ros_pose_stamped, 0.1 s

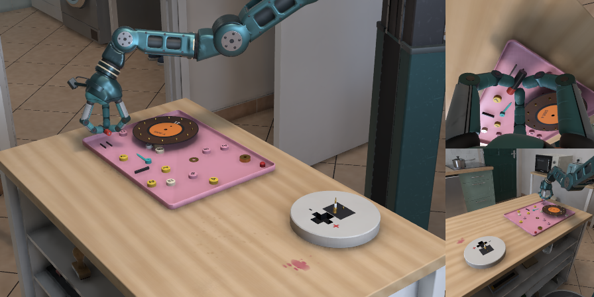R 686 -21 42, 2 0 -100, -88 -47 -1, 15, tips 0 -19 136, 12 7 135, -13 7 135. Base. Camera 684 1746 860, -15 -88 -45, -98 18 -2
pose: {position: {x: 0.6864, y: -0.0211, z: 0.0424}, orientation: {x: -0.857, y: 0.516, z: -0.009, w: 0.003}}
gripper: {position: 0.0154}
thumb: {thumb_x: 0.0000, thumb_y: -0.0192, thumb_z: 0.1361}
index: {index_x: 0.0123, index_y: 0.0071, index_z: 0.1354}
middle: {middle_x: -0.0126, middle_y: 0.0073, middle_z: 0.1350}
base: {forward: 0.0000, left: 0.0000, turn_left: 0.000}

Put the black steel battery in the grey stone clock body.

pose: {position: {x: 0.6842, y: -0.0194, z: 0.0615}, orientation: {x: -0.900, y: 0.428, z: -0.080, w: 0.032}}
gripper: {position: 0.0115}
thumb: {thumb_x: 0.0000, thumb_y: -0.0170, thumb_z: 0.1346}
index: {index_x: 0.0117, index_y: 0.0063, index_z: 0.1339}
middle: {middle_x: -0.0108, middle_y: 0.0061, middle_z: 0.1333}
